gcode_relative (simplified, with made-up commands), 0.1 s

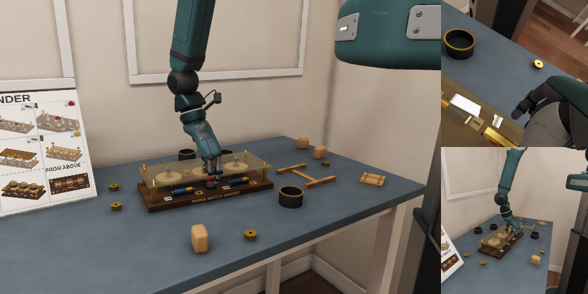R 405 -206 75, 4 -35 -93, -60 74 -31, 33, tips 15 14 124, 15 80 125, 6 43 72. Base. Camera 197 525 385, 23 -92 -31, -97 -25 1

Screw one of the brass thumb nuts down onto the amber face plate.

G91 G1 X0.0 Y0.0 Z0.0 A0.0 B0.0 C0.0 S33.5
